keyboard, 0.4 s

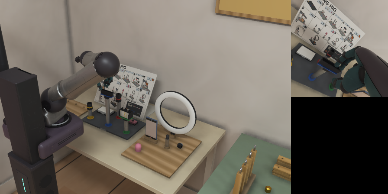R -219 748 1511, 1 100 3, 57 -3 82, 27, tips 15 26 124, 24 68 125, 7 68 126, -10 41 66, -21 39 59. Base. Camera 1781, 1 47 88, 100 -2 0

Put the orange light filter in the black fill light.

> a84 f22 w21
